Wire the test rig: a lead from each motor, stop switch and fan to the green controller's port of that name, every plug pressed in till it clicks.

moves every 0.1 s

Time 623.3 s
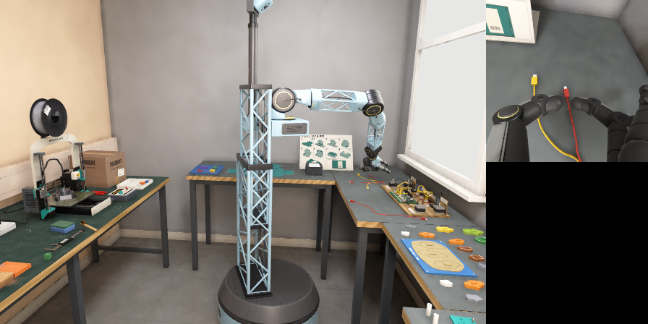C512 R733648840524569568597489477013t500481658i530624657m500517660r470625656e679522716

R502512500
hold
hold
hold
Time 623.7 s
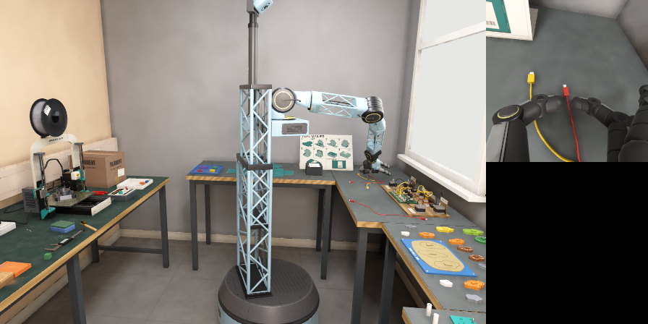C512 R734651841526567569596488477013t500481658i530624657m500517660r470625656e678529712

R501504503496499500500
R503508507493496500500
R505509511498493500500
R505510510504491500500
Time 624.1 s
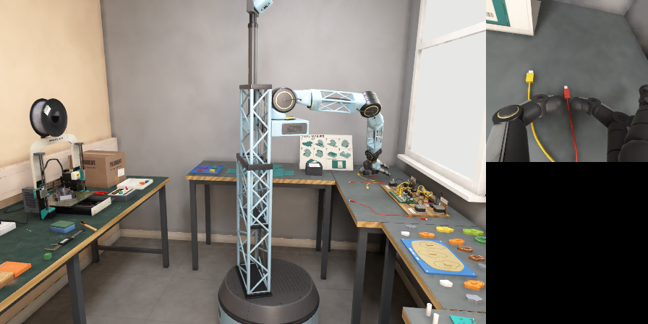C512 R734654844522570568598487483013t500481658i530624657m500517660r470625656e678522727

R504513504505494500500
R502512504503497500500
R500508503
Rr500498502
